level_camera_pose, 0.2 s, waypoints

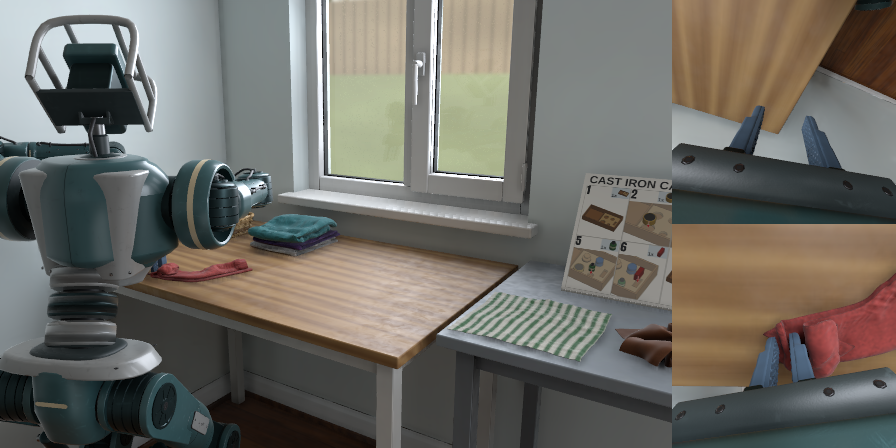R -494 517 1586, 0 100 1, 93 0 -37, 15. L -651 406 1654, -24 96 12, -44 1 -90, 47. Base. Camera 1291, 0 24 97, 100 1 0
R377629646500600501593500463015 L337602663476596512456501410047 B500500500

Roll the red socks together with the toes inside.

R377630646500600500593500463011
